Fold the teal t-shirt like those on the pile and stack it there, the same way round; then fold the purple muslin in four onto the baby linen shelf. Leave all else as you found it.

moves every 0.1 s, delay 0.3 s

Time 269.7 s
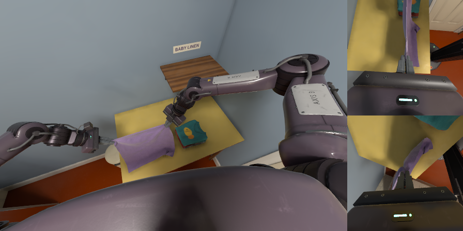C556 R490643324455589488570527433002e588549311 L423643300557580520534500406002e371560215

R506479486 L505478486
R506480487 L506479486
R506480487 L506480486
R505481487 L505480487
R505482488 L505481488
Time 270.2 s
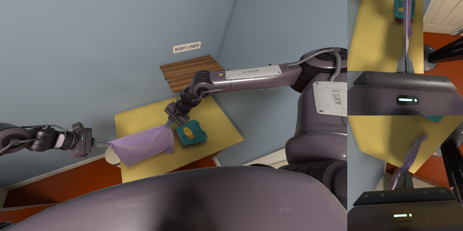C556 R493631317454588488570527433002e594543308 L425631293557579520534500406002e372540211

R505483489 L504483489
R505484490 L504484489
R505486490 L504485490
R504487491 L504487490
R504488492 L504488491
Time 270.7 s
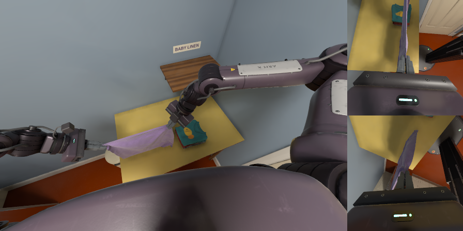C556 R495622311454588488570527433002e598540305 L427622288558579520534500406002e375528207

R504490493 L503490492
R503494495 L502493495
hold
hold
hold
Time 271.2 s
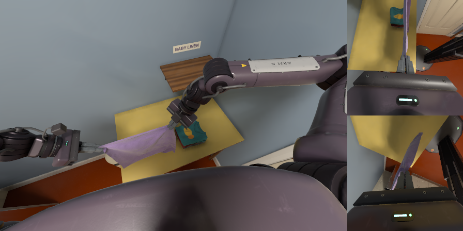C556 R497615307454588488570527433002e601538303 L429615283558579520534500406002e379519202

hold
R501499499
L500499498
hold
hold
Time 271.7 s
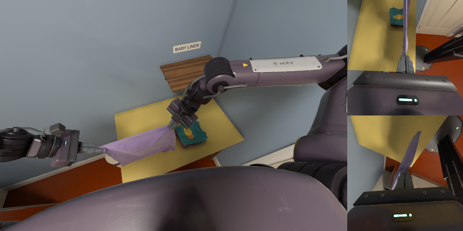C556 R497615307455588488570527433002e601538303 L429615283558579520534499406002e380519202

hold
hold
hold
hold
hold
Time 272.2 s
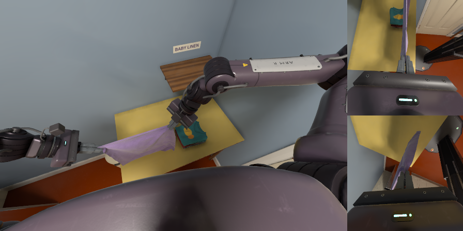C556 R497615307454588488570527433002e601538303 L429615283558579520534500406002e380519202

B494499500
B481497500
B466495500
B454493500
L504496491501500500500 B449491500
